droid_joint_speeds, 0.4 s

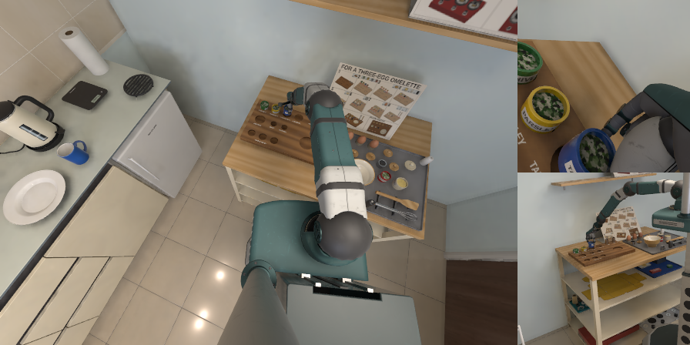R joints -5 83 54 6 0, 782 80 934, 0 0 -100, 100 9 0, 29, tips 15 15 124, 16 74 125, 6 45 63. Torso joints 886. Base. Camera -2 179 1814, 39 4 -92, 10 -100 0

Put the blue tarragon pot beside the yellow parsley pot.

[0.01, 0.07, -0.04, -0.06, 0.05, 0.85, 0.000, 0.000, 0.000, 0.000, 0.000, 0.000, 0.000, 0.000, 0.000, 0.000, 0.000, 0.000, 0.000]
